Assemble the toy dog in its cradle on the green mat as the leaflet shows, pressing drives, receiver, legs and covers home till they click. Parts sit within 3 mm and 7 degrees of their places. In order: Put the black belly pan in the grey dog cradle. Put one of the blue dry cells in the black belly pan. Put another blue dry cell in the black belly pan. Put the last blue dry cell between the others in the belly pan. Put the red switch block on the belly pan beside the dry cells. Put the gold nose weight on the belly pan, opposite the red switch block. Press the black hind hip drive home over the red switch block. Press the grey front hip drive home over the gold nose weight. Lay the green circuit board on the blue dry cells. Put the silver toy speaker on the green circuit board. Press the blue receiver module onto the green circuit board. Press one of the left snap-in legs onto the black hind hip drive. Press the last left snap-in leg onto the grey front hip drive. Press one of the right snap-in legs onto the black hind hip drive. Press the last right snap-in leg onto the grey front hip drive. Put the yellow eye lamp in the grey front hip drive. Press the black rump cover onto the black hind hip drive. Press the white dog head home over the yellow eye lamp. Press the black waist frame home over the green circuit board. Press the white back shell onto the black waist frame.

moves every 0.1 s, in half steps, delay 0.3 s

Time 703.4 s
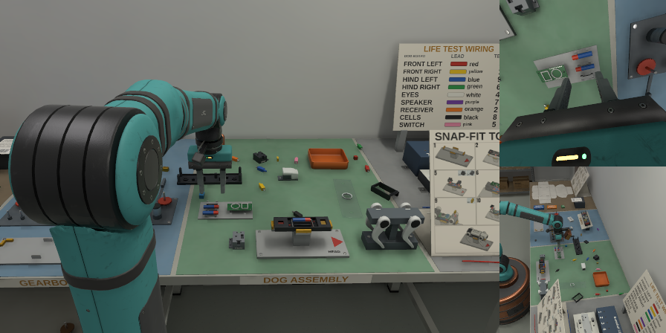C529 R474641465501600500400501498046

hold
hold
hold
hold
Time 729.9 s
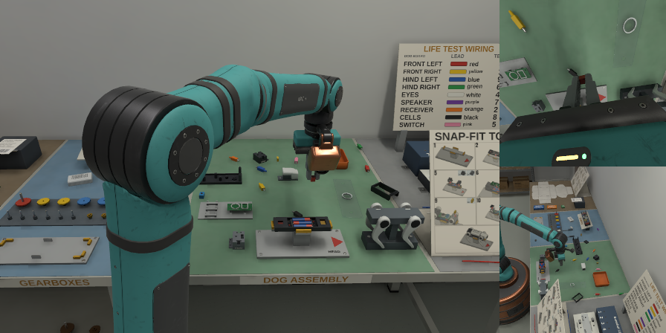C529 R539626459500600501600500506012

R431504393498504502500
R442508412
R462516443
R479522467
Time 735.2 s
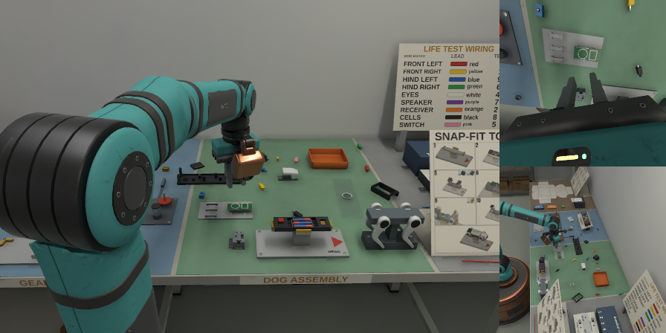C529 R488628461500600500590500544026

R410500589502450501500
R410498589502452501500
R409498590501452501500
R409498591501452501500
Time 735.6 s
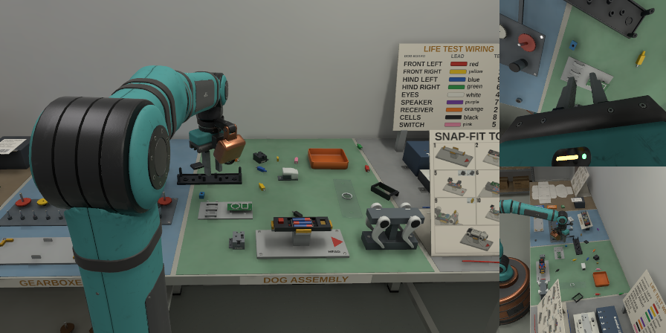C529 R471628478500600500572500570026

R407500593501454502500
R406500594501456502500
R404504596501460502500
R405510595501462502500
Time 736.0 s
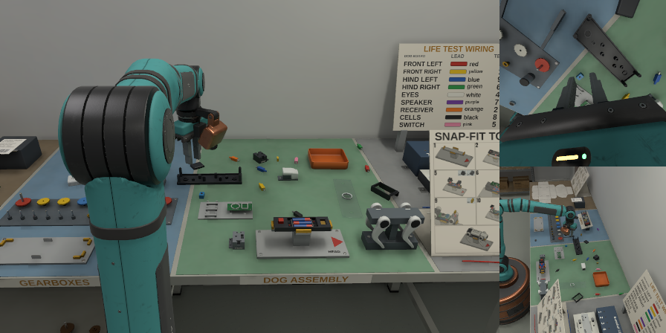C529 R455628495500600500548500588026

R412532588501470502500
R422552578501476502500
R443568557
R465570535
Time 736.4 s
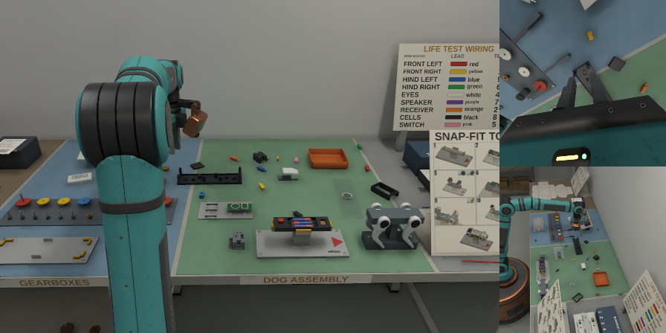C529 R436631514500600500525500597026

R485558515502498500500
R495540503
R500522498
hold
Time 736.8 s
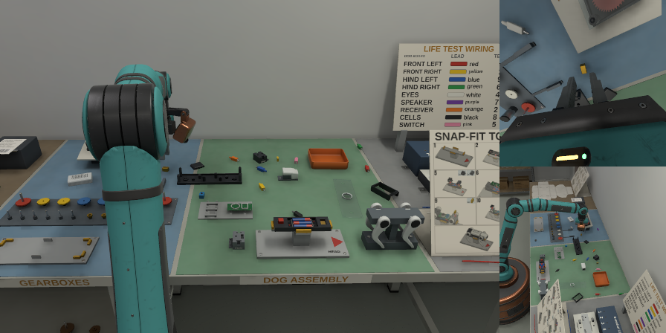C529 R430642520500600500520500598026

hold
hold
hold
hold
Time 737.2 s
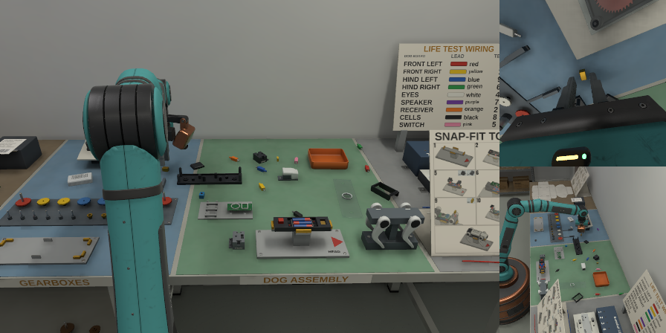C529 R429645520500600500520500598026

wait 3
R502496500
R504496499
hold
R502496498
hold
hold
R504508497
R504520497
R504528497
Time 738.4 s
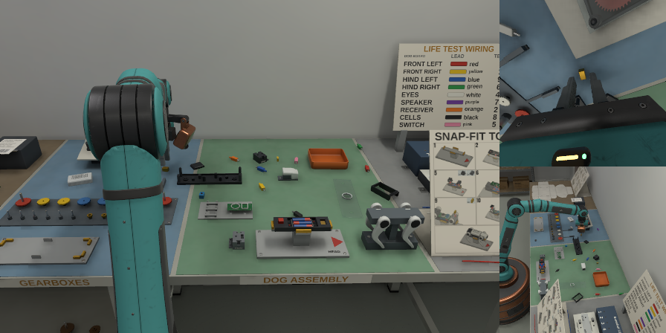C529 R430645520500600500520500598026

R501526496
R501516496
R502506498
hold
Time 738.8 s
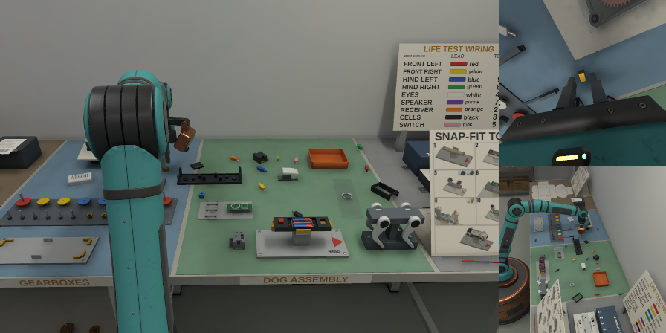C529 R430649520500600500520500598026

hold
hold
hold
hold
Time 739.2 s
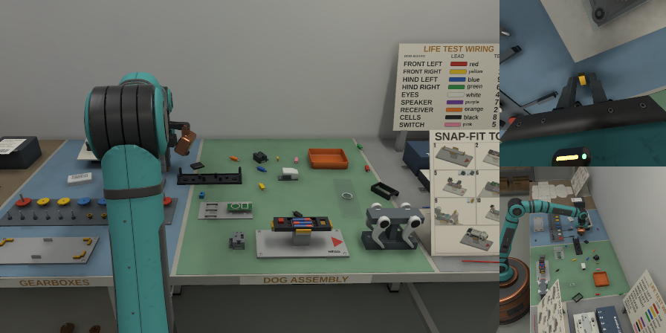C529 R430651520500600500520500598026

R502496498500500500483
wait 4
R500498498500500502497
hold
hold
hold
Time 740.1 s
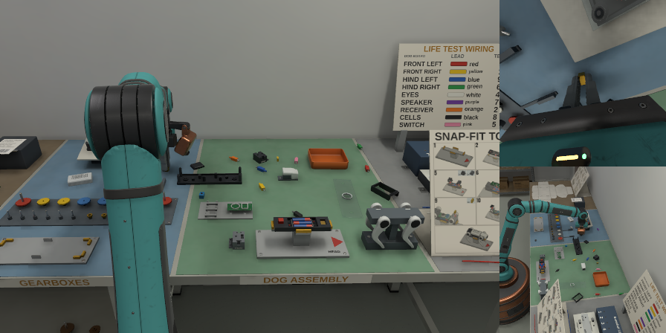C529 R430651520500600500520500598012

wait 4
R500484498
R502466498
R509434492
R519408484
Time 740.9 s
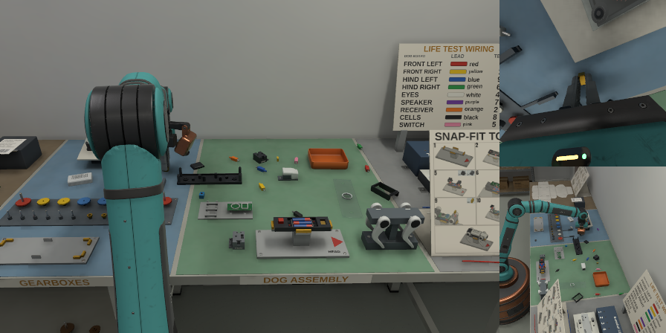C529 R430651520500600500520500598011

R545394462500504500500
R572398443500508500500
R596422423500516500500
R608450414500524500500
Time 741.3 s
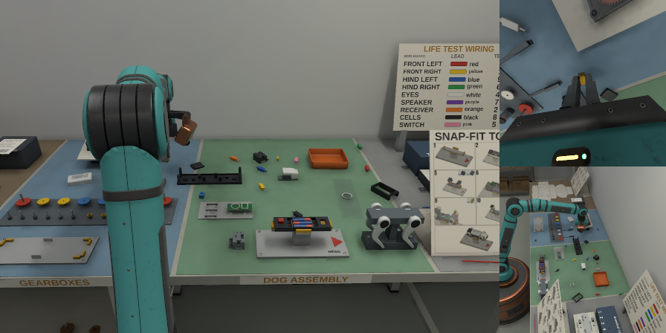C529 R433637518500600500521500598011

R611474410500532498500
R613490410499536498500
R612496409499540498500
R612498411500542500500
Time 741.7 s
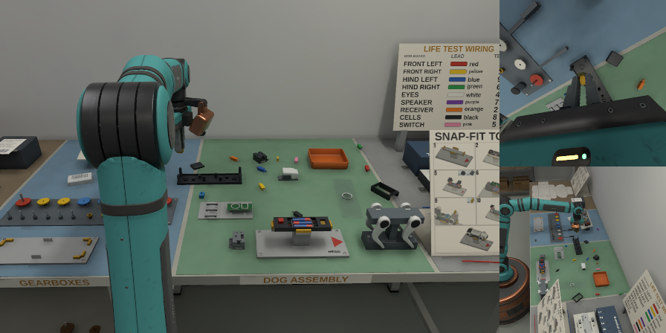C529 R451626503499600501534500594011

R610498412500542500500
R609498413500544500500
R607498416499546498500
R606498415499546498500
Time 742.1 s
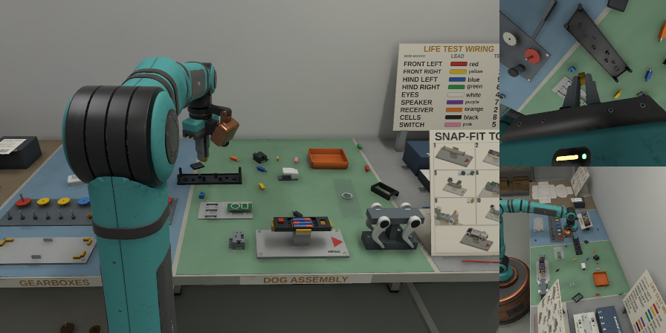C529 R471626488499600501556500583011

R606500415499546499500
R607498414499546499500
R607500415498546499500
R608500415498546499500
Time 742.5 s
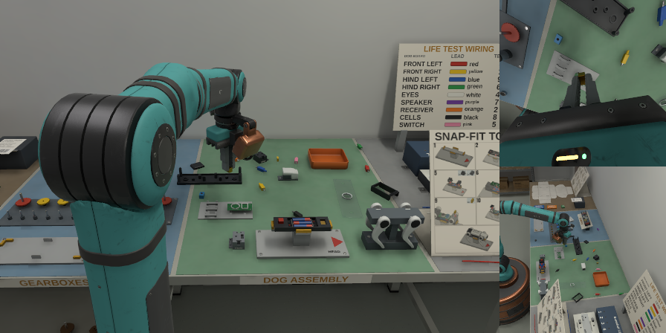C529 R490626472499600501577500564011

R609498414498544499500
R610498413498544499500
R611498413499542497500
R612500410499540497500
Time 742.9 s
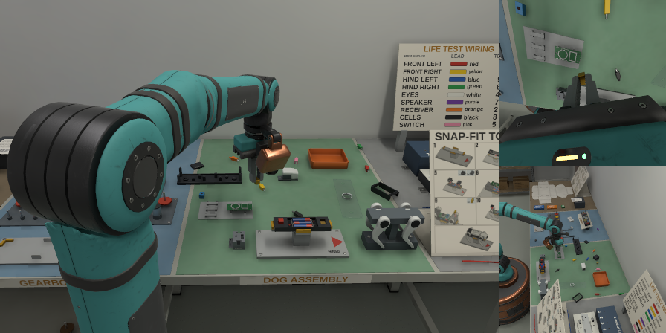C529 R510626457499600501592501539011

R610500412499534498500
R606500416498530498500
R591506427498524498500
R573512440500518498500
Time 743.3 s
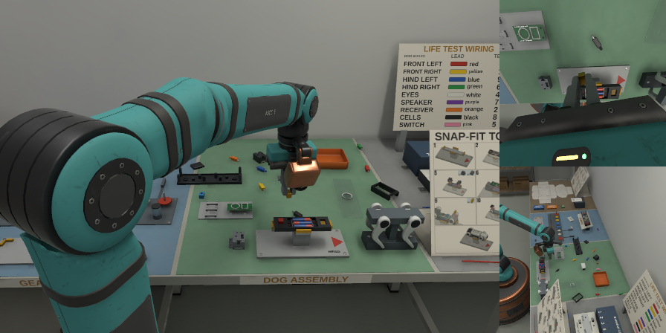C529 R530626441499600501599501516011

R547520461
R525524479
R510518492
hold
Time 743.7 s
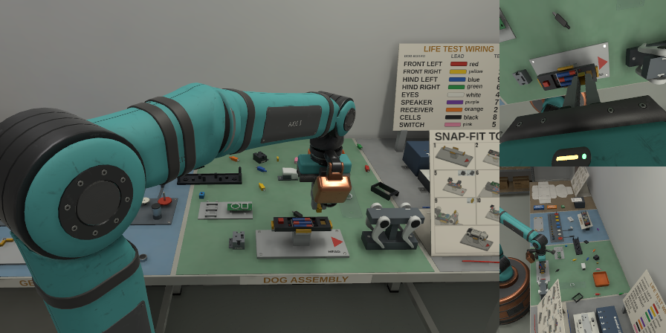C529 R544628430499600501600501504011

R500500498498500500500
hold
hold
hold
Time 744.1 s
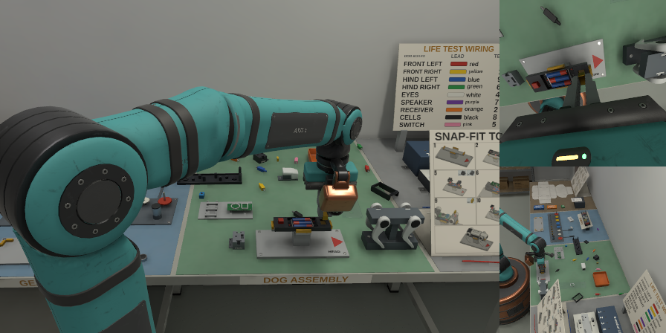C529 R545630429500600501600500503011

hold
hold
hold
R496498500
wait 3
R498502498
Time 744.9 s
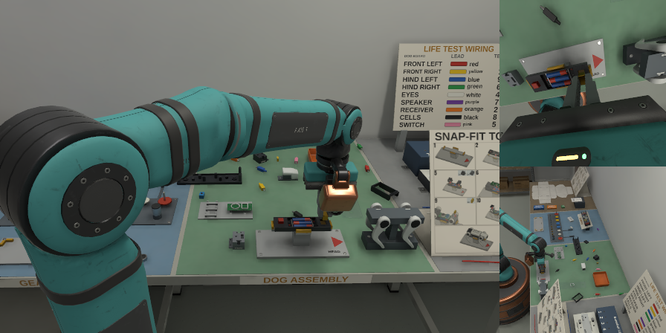C529 R545631430500600500600500503011

R496508498
R496512498
R498512498
R498510498
R500510498
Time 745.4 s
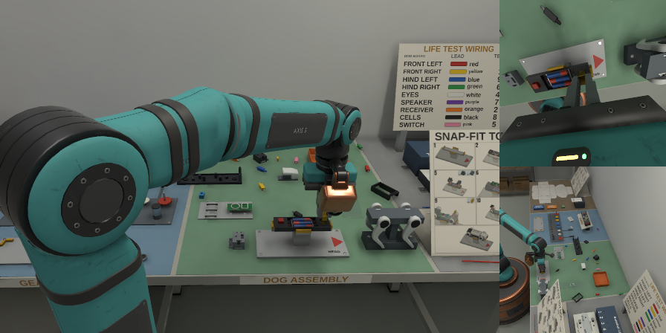C529 R545632430500600500600500503011

R498508500
R498508500
R498504500
hold
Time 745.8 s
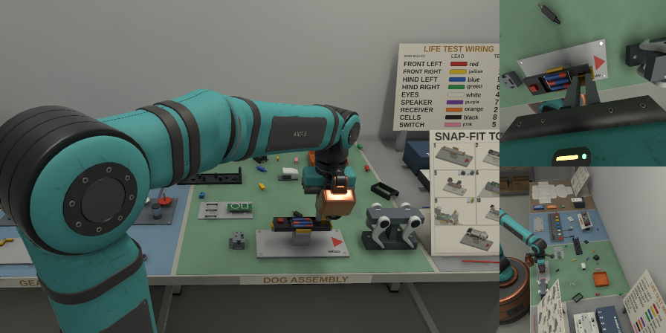C529 R545634430500600500600500503011

hold
hold
hold
R498498498
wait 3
R498498498500500500508
hold
hold
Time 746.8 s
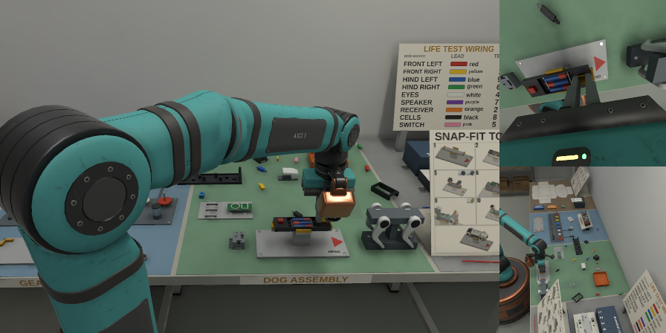C529 R544635430500600500600500503011

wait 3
R500486500500500500536
R498474504
R489462526500494500500
R480462553500484500500
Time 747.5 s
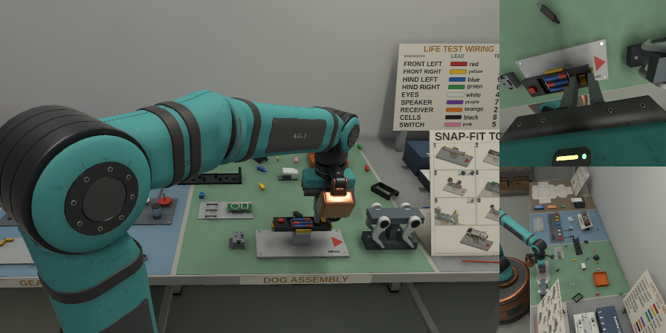C529 R544635430500600500600500503019

R470472583500470500500
R467486602500458500500
R462494608500450500500
R463498607502446500500
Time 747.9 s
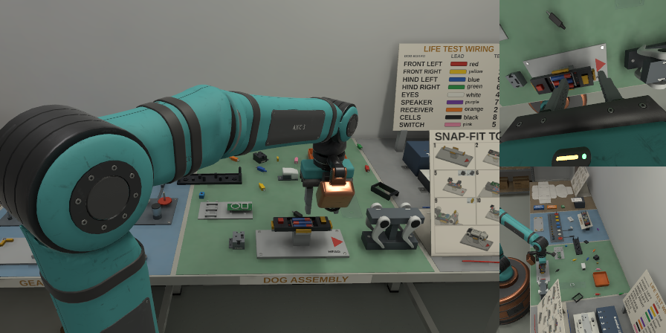C529 R542629436500600500600500509055

R463498602502442501500
R464498600502440501500
R466498597502438501500
R468498595502436501500
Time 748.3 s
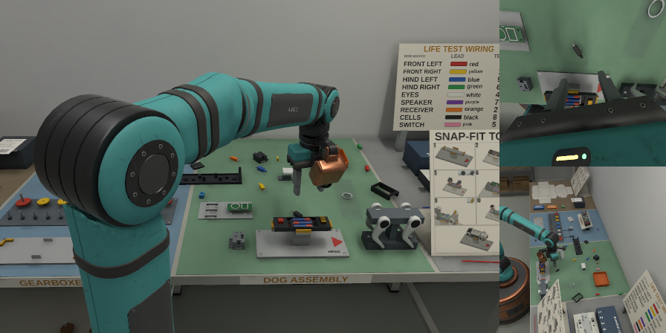C529 R536628455500600499592500539055

R467498593502436501500
R468498593501436499500
R468498591502436499500
R469498591503436500500
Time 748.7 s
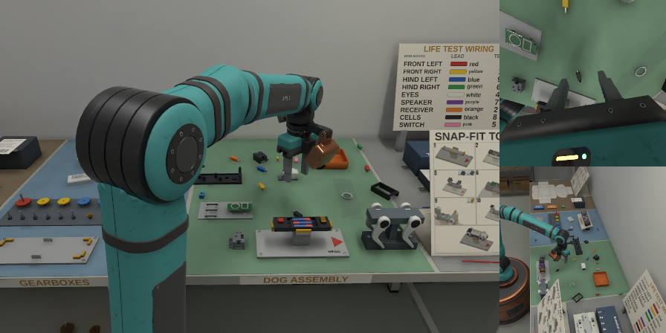C529 R531628473500600499570501572055

R469498591501436502500
R468498592501436502500
R467498594500436500500
R469498594502438500500
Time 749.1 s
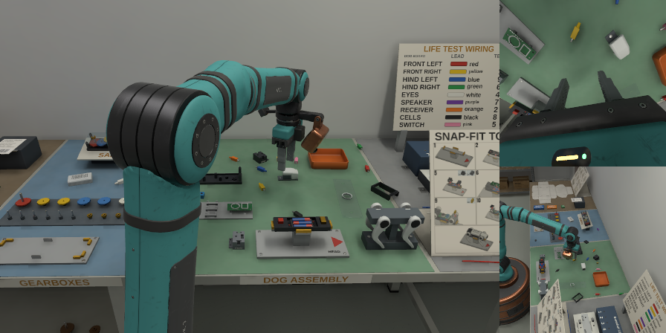C529 R525628490500600500535500594055

R468498596502438500500
R466498598502440500500
R464498603502442500500
R463502607502446500500
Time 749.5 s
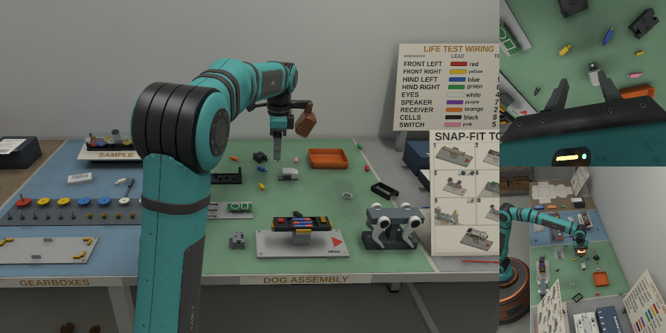C529 R519628508500600499496501600055

R465516605502454501500
R467534597499462502500
R476550575499476502500
R482558549502488501500
